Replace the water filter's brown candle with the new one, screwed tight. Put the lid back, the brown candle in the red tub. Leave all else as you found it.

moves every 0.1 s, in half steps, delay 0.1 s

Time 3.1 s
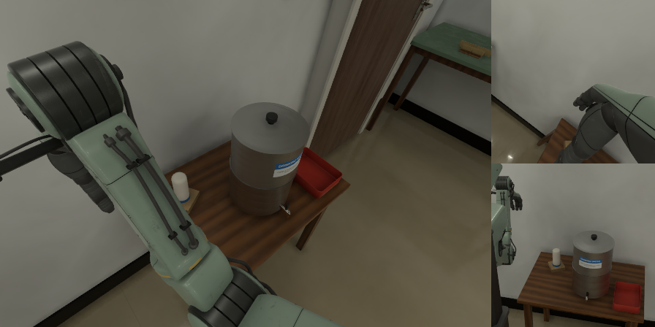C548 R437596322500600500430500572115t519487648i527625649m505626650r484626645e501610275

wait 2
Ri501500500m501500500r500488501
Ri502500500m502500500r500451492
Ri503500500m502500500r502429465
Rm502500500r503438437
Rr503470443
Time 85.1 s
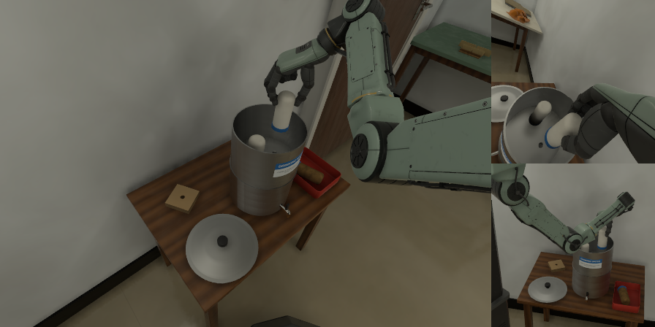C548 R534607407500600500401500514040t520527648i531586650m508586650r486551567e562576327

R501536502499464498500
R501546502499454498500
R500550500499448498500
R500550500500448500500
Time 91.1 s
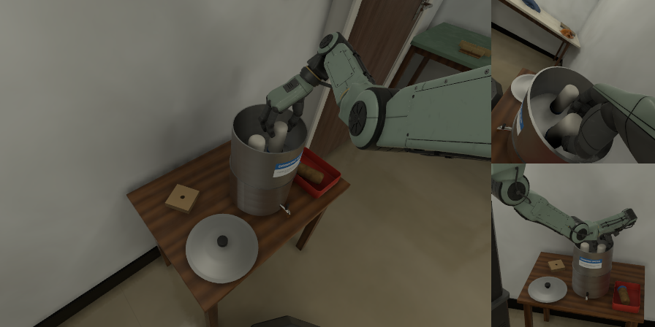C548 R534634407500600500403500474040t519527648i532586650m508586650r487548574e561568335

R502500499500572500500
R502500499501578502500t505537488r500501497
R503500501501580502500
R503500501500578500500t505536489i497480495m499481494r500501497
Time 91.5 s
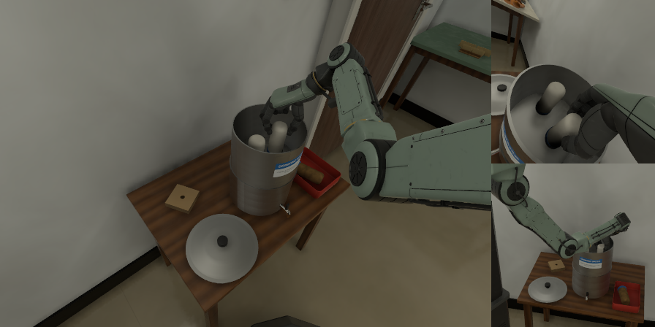C548 R534634407500600500404500527040t519527648i532585650m508586650r487549571e562582318

R501500502502576499500
R500500500502572499500
R502500499502564499500t504535489m499482494r500502499
R503500501500554500500t504532490i497481495m500483494
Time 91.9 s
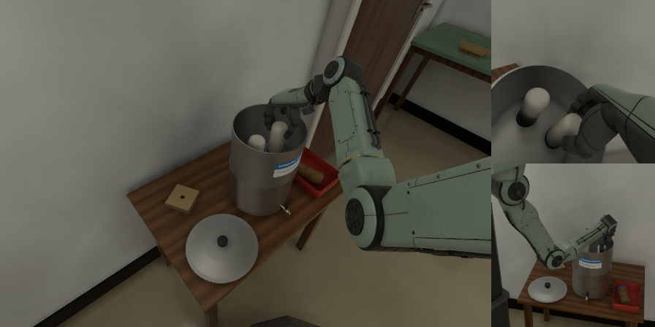C548 R534634407500600500434500575040t520527648i532586650m508586650r486550568e559590303

R503498501500534500500t501516497i498491498m500492498r500501500
Rt499500500i501500500m500500501r500499501
R503498501500498500500t499500500i500501500m500501500
Rt499500500
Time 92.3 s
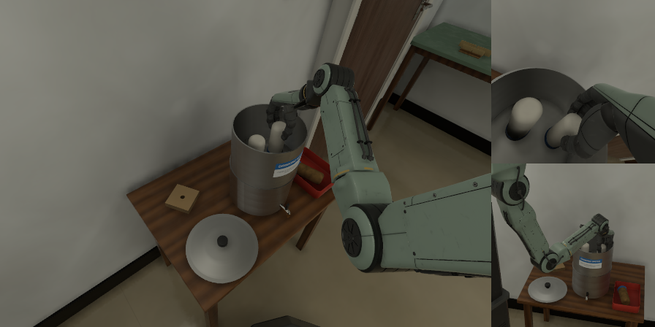C548 R534634407500600500457500590042t520525649i532586650m508586650r486551568e558592298

R500500500500484500500t499500500i499500500m500501499
R500500500500466500500t499499500i500501500m500501500
R500500500500450500500t499495500i500505500m500505500r500499501
R500500500500438500500t499493499i500507499m500508499r500498505
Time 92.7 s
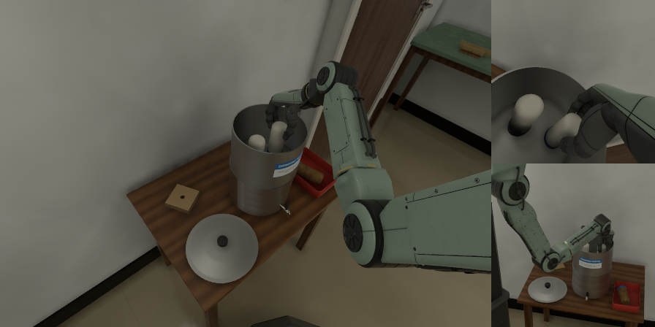C548 R534634407500600500445500584045t520524649i532589650m508588650r486551569e558591300

R500500500500430500500t499495500i499505500m500506500r500498507
R500500500498424501500t500498500i499501500m500502500r500499507
R500500500498420501500m500499500r500500506
R500498500498422501500t500501500r500500504
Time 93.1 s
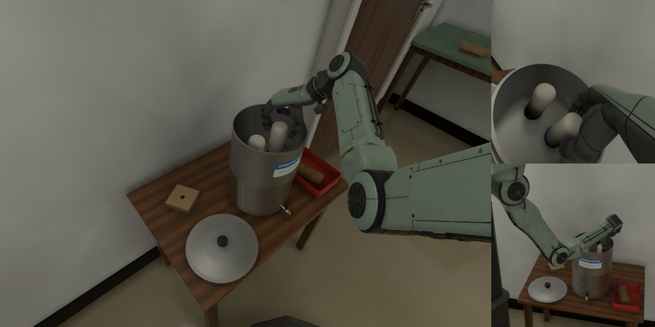C548 R534634407500600500411500546058t519518649i531594650m508595650r487548575e561586312

R500498500498422501500m500499500r500500503
R500498500498428501500
R500498500500436500500
R498500501500442500500
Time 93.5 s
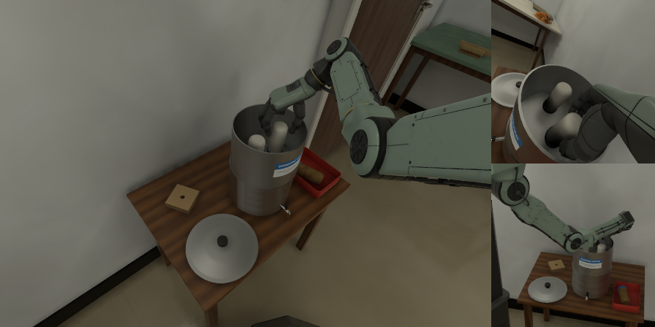C548 R534634407500600500401500489056t519519649i531593650m508593650r487548579e562573330

R498500501500448500500t500503500i500496500m500497500
R500498500500452500500t500507500i500492500m500493500
R500498500499464498500t500510500i500489500m500490500
R500498500499480498500t500510500i500494500m500495500
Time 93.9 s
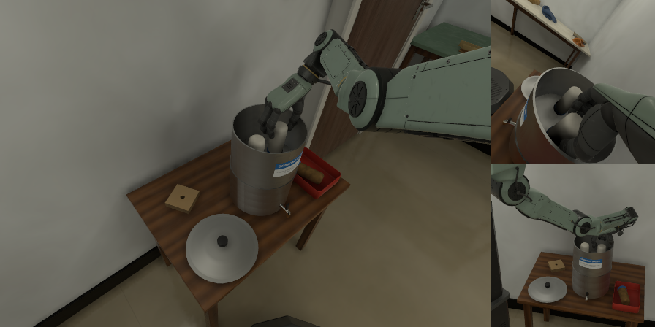C548 R534634407499600501413500450050t520521649i531590650m508591650r487548580e559559343

Rt500499500i500499500m500501500
R502500499500496500500t501512498i499492498m500494498r500500499
Rt502526493i498484496m500486495r500500496
R500500500500498500500t504539487i498478494m499480493
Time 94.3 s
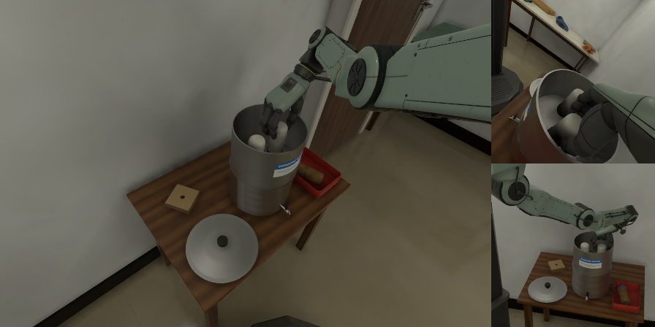C548 R534634407500600500419500442044t520525649i531587651m508588650r487548580e558554347

Rr500500496
Rt504538487i497478494m499480493r500500497
Rr500500497
R500498500500508500500m500480493r500501497
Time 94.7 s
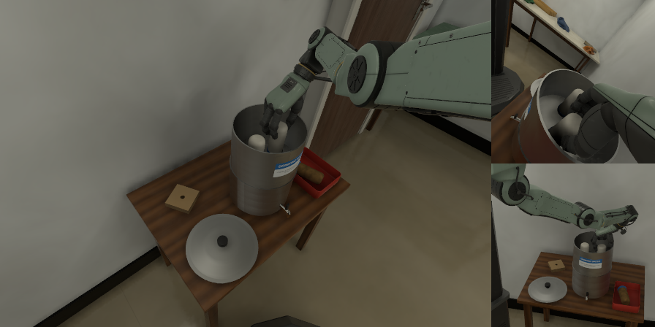C548 R534634407500600500419500441040t520527648i532586650m507586650r487548575e558553347

R500498500500524500500t503537487r500501497
R500498500500540500500t503535489i497479495m500481494r500501497
R500498500500550500500t503533489i498480495m500482494r500501497
R500498500500556500500t503533490r500501497
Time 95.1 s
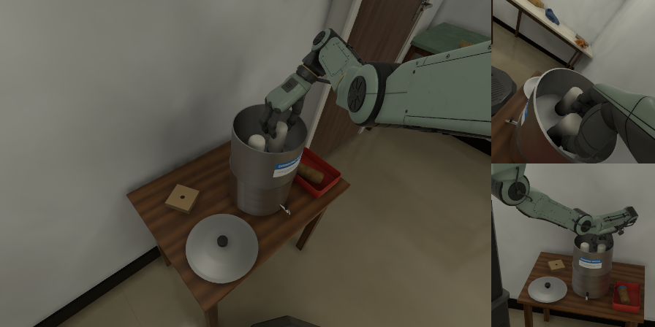C548 R534634407500600500410500455040t519527649i531586650m508586650r487550571e560561341

R500500500500560500500t503531491i498482495m500483495
R500500500501566502500t503529492m500484495r500501498
R502500499503572501500t502528492i497484496m499485495r500501499
R502500499502576499500t502527492
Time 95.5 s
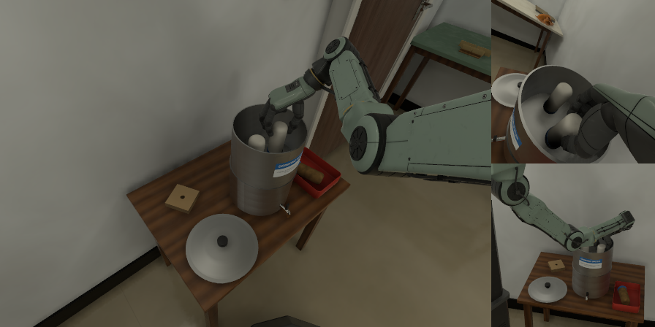C548 R534634407500600500400500500040t519527649i532585650m508586650r486551568e562576327

R501500502500578500500t502526493
R501500502500578500500t503529492i497483496m500484495
R503498501500576500500t503533490i497481495m500483494
R503498501500572500500t503534489
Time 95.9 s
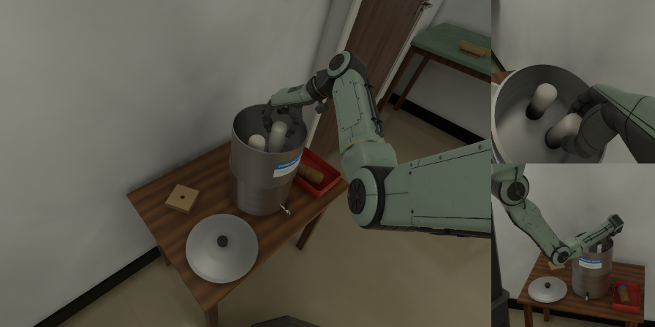C548 R534634407500600500417500555040t520526649i532585650m508586650r486551567e561587309

R503498501502564499500
R503498501502552499500t502531491i497482495m500484495
R503498501500532500500t501514497i499492498m500493498
Rt499500500i500499500m499500500
